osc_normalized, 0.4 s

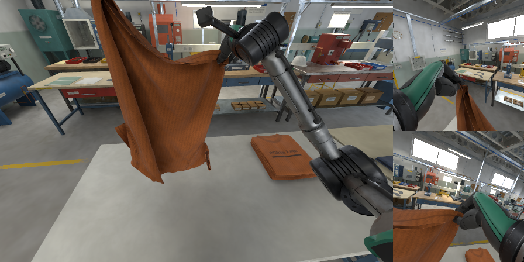R 567 -191 620, 72 12 -69, 66 -42 62, 0, tips 16 38 124, 22 51 126, 3 48 125, -13 47 121, -27 49 109. L 579 113 789, 79 -10 -60, -50 -66 -56, 0, tips 9 -48 122, 23 -50 126, 4 -52 128, -13 -47 122, -28 -49 110. Base. Head -11 36. Camera 87 -18 711, 79 -16 -59, -20 -98 0

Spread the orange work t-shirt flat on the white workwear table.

[0.001, 0.005, 0.264, -0.188, 0.043, 0.127, 1.00, 0.000, 0.000, 0.000, 0.000, 0.000, 0.000, 0.000, 0.000, 0.000, 0.000, 0.000, 0.000, 0.000, 0.000, 0.000, -0.026, 0.131, -0.046, 0.297, 0.085, -0.226, 0.99, 0.000, 0.000, 0.000, 0.000, 0.000, 0.000, 0.000, 0.000, 0.000, 0.000, 0.000, 0.000, 0.000, 0.000, 0.000, 0.000, 0.000, 0.000, 0.000, 0.000]
